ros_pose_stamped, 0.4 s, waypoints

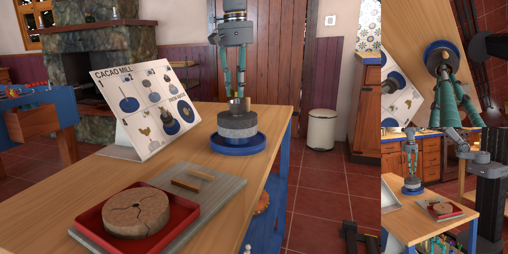R 547 -261 173, -1 1 -100, -94 -33 1, 29. Camera 320 511 334, 43 -85 -32, -90 -43 -7
pose: {position: {x: 0.5468, y: -0.2609, z: 0.1727}, orientation: {x: 0.816, y: -0.578, z: -0.007, w: 0.001}}
gripper: {position: 0.0287}

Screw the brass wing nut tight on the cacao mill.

pose: {position: {x: 0.5131, y: -0.2937, z: 0.1731}, orientation: {x: 0.816, y: -0.578, z: 0.000, w: 0.001}}
gripper: {position: 0.0578}
